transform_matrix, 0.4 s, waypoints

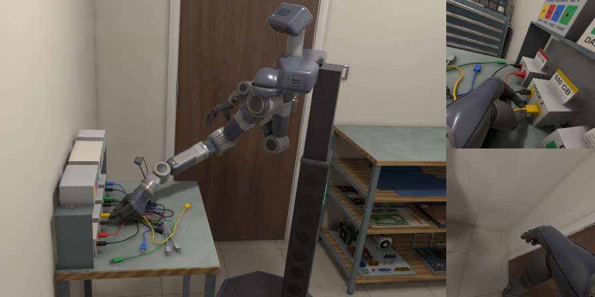R 388 -280 134, 0 0 -100, 100 0 0, 96, tips 15 -12 123, 21 106 124, 4 106 125, -13 107 122, -28 104 102. L 498 551 34, 70 46 -54, 55 -84 0, 0, tips 13 -42 123, 16 -56 125, 6 -45 64, -10 -43 56, -22 -41 51. Base. Camera -224 1760 834, 26 -90 -36, -95 -30 8
right matrix: 0.000 1.000 0.003 0.388 1.000 0.000 0.003 -0.280 0.003 0.003 -1.000 0.134; gripper: 0.096; thumb: 0.015 -0.012 0.123; index: 0.021 0.106 0.124; middle: 0.004 0.106 0.125; ring: -0.013 0.107 0.122; little: -0.028 0.104 0.102
left matrix: 0.454 0.546 0.704 0.498 0.294 -0.838 0.460 0.551 0.841 -0.002 -0.541 0.034; gripper: 0.000; thumb: 0.013 -0.042 0.123; index: 0.016 -0.056 0.125; middle: 0.006 -0.045 0.064; ring: -0.010 -0.043 0.056; little: -0.022 -0.041 0.051
base: 0.000 0.000 0.000

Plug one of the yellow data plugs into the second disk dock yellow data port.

right matrix: 0.000 1.000 0.001 0.390 1.000 0.000 0.003 -0.279 0.003 0.001 -1.000 0.134
left matrix: 0.450 0.531 0.718 0.510 0.284 -0.847 0.449 0.550 0.846 0.002 -0.533 0.035; thumb: 0.017 -0.057 0.117; index: 0.019 -0.037 0.117; little: -0.022 -0.042 0.052
